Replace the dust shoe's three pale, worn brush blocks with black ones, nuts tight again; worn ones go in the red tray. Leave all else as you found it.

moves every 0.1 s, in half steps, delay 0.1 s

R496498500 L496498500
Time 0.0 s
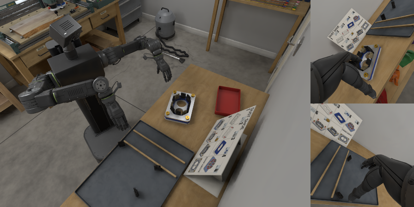C551 R450686380500600500558500418080t513490603i518589604m503589605r489590602l476588586e361647381 L501710480500600500442500582081t513510603i518411604m503410605r489410602l476412586e463698562

hold
Li501500500r500509501l500502501
Lm501500500r500536496l502520506
Li502500500m502500500r502553473l505545497
Lr502543457l506551473
Lr502519463l503531461
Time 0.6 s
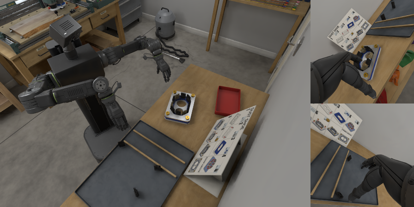C551 R450686380500600500558500418080t513490603i518589604m503589605r489590602l476588586e361646381 L501709480500600500442500582081t513510603i519411604m505410605r490458586l480448588e463698562

Ll502509469
Ll500500489
Lr500499496l501500496
Lr500500498
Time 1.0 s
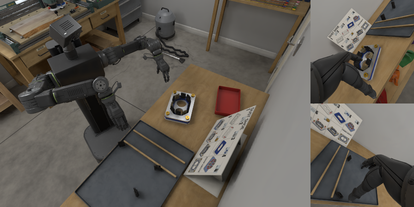C551 R450686380500600500558500418080t513490603i518589604m503589605r489590602l476588586e361646381 L501709480500600500442500582081t513511603i520411604m505410605r491467557l482468551e463698562

Ri501500500r500491501l500498501 Lr500500498
Rm501500500r500464495l502480506 Lr500500499
Ri502500500m502500500r502447472l505455497
Rr502458456l506449473 Ll500499500
Rr502482464l503469461
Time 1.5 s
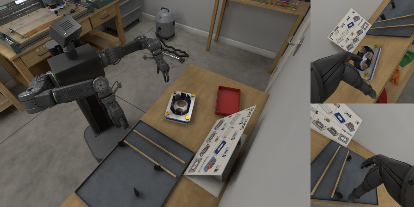C551 R450686380500600500558500418080t513490603i519589604m505589605r490541585l480552588e361646381 L501709480500600500442500582081t513511603i520411604m505410605r492467556l482468550e463698562

Rl502491469
Rl500500489
Rr500500496l501500496
R498496502r500500498 L498496502
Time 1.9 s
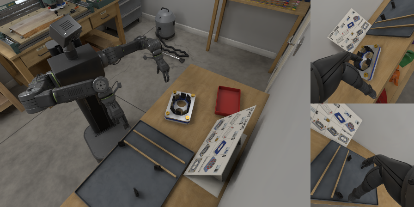C551 R450686380500600500558500418080t513489603i520589604m505589605r491533559l482532552e361646381 L501709480500600500442500582081t513511603i520411604m505410605r492467556l482467550e463698562

R498488502r500500498e502490500 L498488502e500488500
R498476502r500500499e502478500 L498474500e500476500
R496462500e502462500 L498460500e500460500
R496448500l500501500e502450500 L496448500e502448500
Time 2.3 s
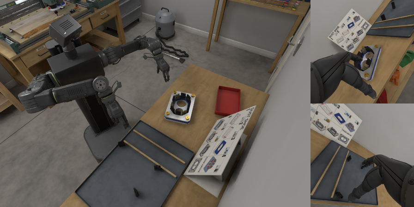C551 R450684380500600500558500418080t513489603i520589604m505589605r492533556l483532550e362644381 L501707480500600500442500582081t513511603i520411604m505410605r492467556l482467550e463695562

R496436500e502442502 L496434500e504440498
R496426500e502436504 L496426500e506436496
R496428500e502438502 L498428500e506438496
R496434500e502438502 L498434502e502438498
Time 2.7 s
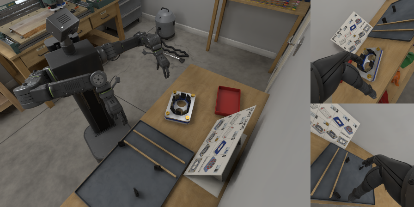C551 R450675380500600500558500418080t513489603i520589604m505589605r492533556l482533550e362634382 L501698480500600500443500582081t513511603i520411604m505410605r492467556l482467550e463686561

R496438500e502440500 L498438502e500440500
R498438500e502440500 L496438502e500438500
R496438502e502440500 L496438500e500438500
R496436502e502440502 L496436500e500438500
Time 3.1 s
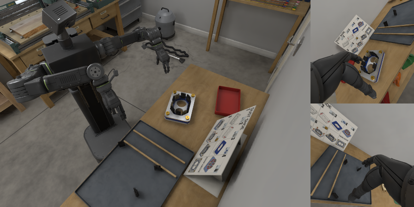C551 R450665380500600500558500418080t513489603i520589604m505589605r492533556l482533550e361625382 L501688480500600500443500582081t513511603i520411604m505410605r492467556l482467550e463677561

R496438502e502440502 L496436500e502438500
R496440500e502442502 L498440500e502442500
R498442500e502444502 L498442500e502442500
R498444500e502446500 L498444500e500446500
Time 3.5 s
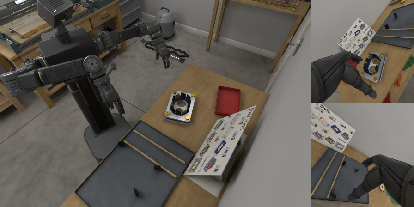C551 R450656380500600500558500418080t513489603i520589604m505589605r492533556l482533550e361616382 L501679480500600500442500582081t513511603i520411604m505410605r492467556l482467550e463668561

R498442500e502444500 L496442500e500442500
R496440500e502442500 L496440502e500442500
R496440500e502442500 L496440502e500440500
R496440502e502442500 L496440502e500440500
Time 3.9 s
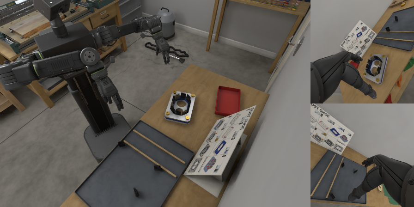C551 R450647380500600500558500418080t513489603i520589604m505589605r492533556l482533550e361607382 L501670480500600500442500582081t513511603i520411604m505410605r492467556l482467550e463659561

R496440502e502442500 L496440500e500440500
R496444502e502444500 L496444500e498440500
R496454500e502448498 L496452500e496444502
R496466500e502462498 L496466500e496458502
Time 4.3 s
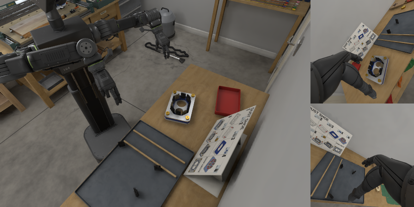C551 R450638380500600500558500418080t513489603i520589604m505589605r492533556l482533550e362598382 L501661480500600500442500582081t513511603i520411604m505410605r492467556l482467550e463650561

hold
hold
L498494500
hold
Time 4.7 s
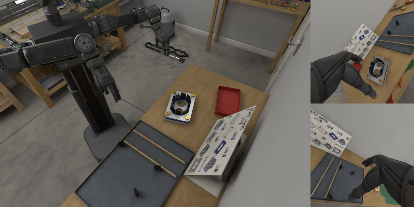C551 R450635380500600500558500418080t513489603i520589604m505589605r492533556l482533550e362595381 L501659480500600500442500582081t513511603i520411604m505410605r492467556l482467550e463647562

hold
hold
hold
B502505503
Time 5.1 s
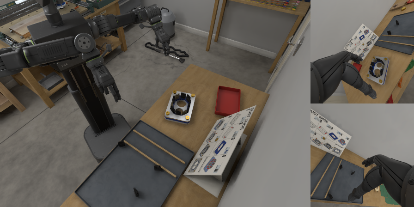C551 R450635380500600500558500418080t513489603i520589604m505589605r492533556l482533550e362595381 L501658480500600500442500582081t513511603i520411604m505410605r492467556l482467550e463647562

B505513507
B508522512
B511530517
B514538522
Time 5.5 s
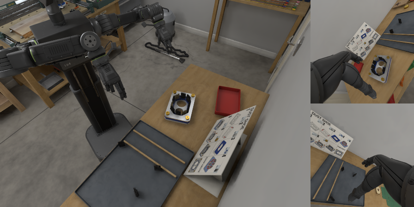C551 R461635384500600500560500420080t513489603i520589604m505589605r492533556l482533550e374595384 L508658486500600500440500580081t513511603i520411604m505410605r492467556l482467550e469647567

B516545525
B518550528
B519554531
B520558533
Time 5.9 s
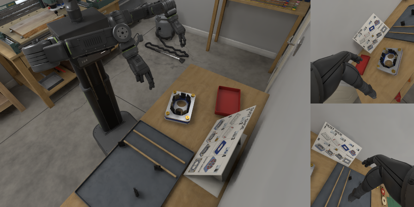C551 R490635399500600500566500425080t513489603i520589604m505589605r492533556l482533550e402595391 L530658504500600500434500575081t513511603i520411604m505410605r492467556l482467550e482647581

B521560534
B521561534
B521560534
B520557532
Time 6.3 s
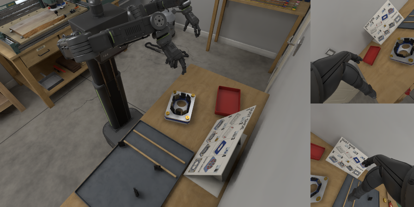C551 R524635420499600500573500432080t513489603i520589604m505589605r492533556l482533550e437595403 L553658529500600500427500568081t513511603i520411604m505410605r492467556l482467550e498647600

B519553530
B517549528
B515543525
B513536520
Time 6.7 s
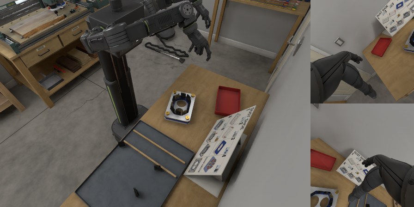C551 R550635440500600500579500438080t513489603i520589604m505589605r492533556l482533550e464595415 L570658550500600500421500562081t513511603i520411604m505410605r492467556l482467550e509647617

B511528516
B508519511
B504510506
hold
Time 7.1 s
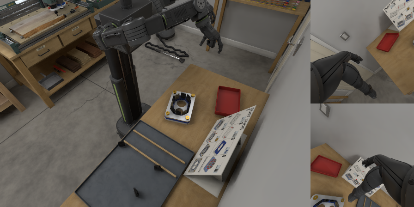C551 R561635449499600500581500441080t513489603i520589604m505589605r492533556l482533550e476595421 L577659560499600500419500559081t513511603i520411604m505410605r492467556l482467550e514647625

hold
hold
hold
hold
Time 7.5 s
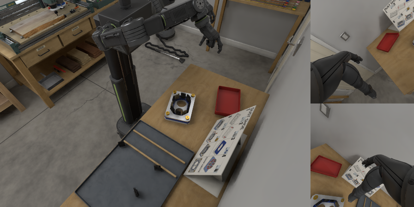C551 R560635448500600500581500441080t513489603i520589604m505589605r492533556l482533550e476595421 L576658559500600500419500559081t513511603i520411604m505410605r492467556l482467550e514647625

hold
hold
hold
hold
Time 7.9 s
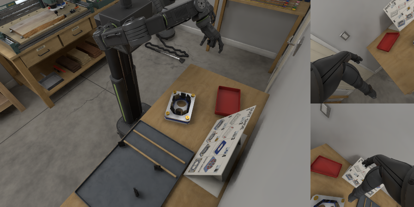C551 R560635449500600500581500441080t513489603i520589604m505589605r492533556l482533550e476595421 L576658560500600500419500559081t513511603i520411604m505410605r492467556l482467550e514647625

hold
hold
hold
hold
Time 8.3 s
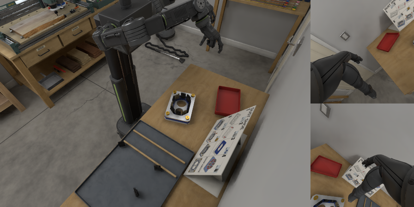C551 R560635449500600500581500441080t513489603i520589604m505589605r492533556l482533550e476595421 L576658560500600500419500559081t513511603i520411604m505410605r492467556l482467550e514647625

L496502498500502500500
L494508496498504502500
L494518494496508506500e502514496
L494528490494510508500e504522492
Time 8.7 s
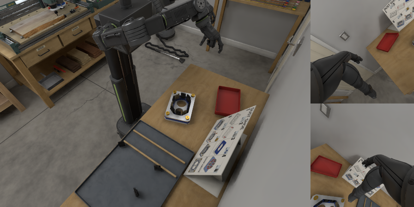C551 R560635449500600500581500441080t513489603i520589604m505589605r492533556l482533550e476595421 L576659559499600499420500560081t513511603i520411604m505410605r492467556l482467550e514647625

L492540486494516510500e504534490
L490550480490520512500e502544486
L485560470488526514500e504550482
L483566458484530514500e508556476
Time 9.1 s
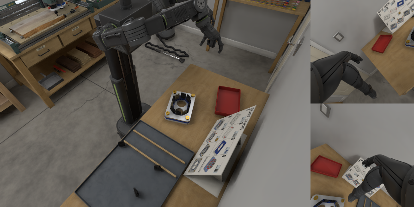C551 R560635449500600500581500441080t513489603i520589604m505589605r492533556l482533550e476595421 L575667556492600495427497568081t513511603i520411604m505410605r492467556l482467550e514653623

L479572446482536516500e511562470
L475578430478542516500e515568464
L470580413474548514500e521572454
L462580395470554513500e527576443
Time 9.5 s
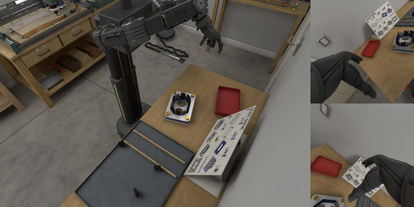C551 R560635449500600500581500441080t513489603i520589604m505589605r492533556l482533550e476595421 L572678547482598488442499582081t513511603i520411604m505410605r492467556l482467550e516663618

L454576377468560511500e535578433
L443568359466566509500e543576423
L433560343462570505500e548572411
L423550331460576503500e554566401
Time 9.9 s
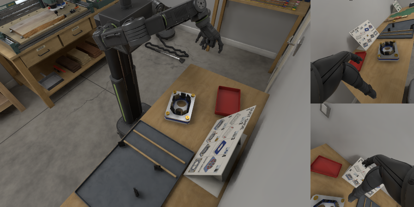C551 R560635449500600500581500441080t513489603i520589604m505589605r492533556l482533550e476595421 L564690526471593480472512595081t513511603i520411604m505410605r492467556l482467550e522675607

L411540324460580499500e560558391
L397528320460584495500e568546383
L385520324460586489500e570532379
L375514334462586485500e572516375
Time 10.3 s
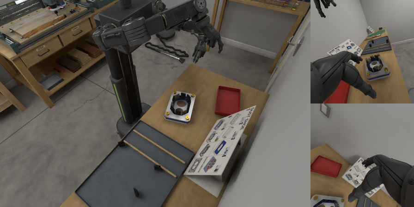C551 R560635449500600500581500441080t513489603i520589604m505589605r492533556l482533550e476595421 L550696499462589476515531594081t513511603i520411604m505410605r492467556l482467550e532682590

L369512348464586483500e574500373
L367512368468586479500e574486373
L370518390472586477500e572472375
L378524412477582472500e568458379
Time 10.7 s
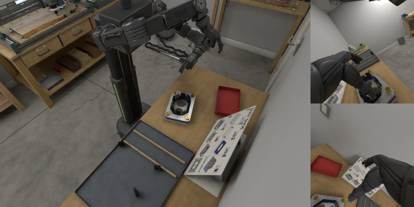C551 R560635449500600500581500441080t513489603i520589604m505589605r492533556l482533550e476595421 L530698477460589479558542570081t513511603i520411604m505410605r492467556l482467550e543682571

L391532434481580470500e564446385
L407540456487574468500e558434391
L428548475491570468500e552428401
L450554491495564466500e544424409
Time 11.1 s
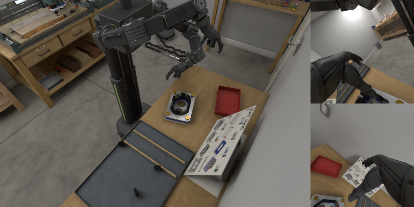C551 R560635448500600500581500441080t513489603i520589604m505589605r492533556l482533550e476595421 L515704468468594487586535537081t513511603i520411604m505410605r492467556l482467550e553673554

L472556505497558466500e538420419
L492556514501552466500e533420429
L510552520503546468500e527422437
L522546524505540470500e521426446
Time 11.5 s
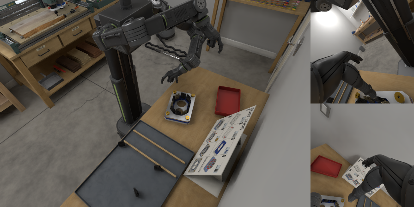C551 R560635448500600500581500441080t513489603i520589604m505589605r492533556l482533550e476595421 L513713470482598494598519509081t513511603i520411604m505410605r492467556l482467550e558661542

L532540523505534472500e517432454
L534532523506528476500e511442460
L534526521506522480500e509448472
L530518517504516484500e506460478
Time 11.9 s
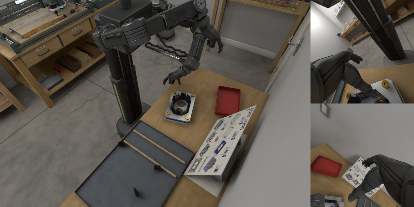C551 R560635448500600500581500441080t513489603i520589604m505589605r492533556l482533550e476595421 L519719473494600498600505493081t513511603i520411604m505410605r492467556l482467550e560652536

L524512514504512488500e504472484
Le502484490
L506504506
hold
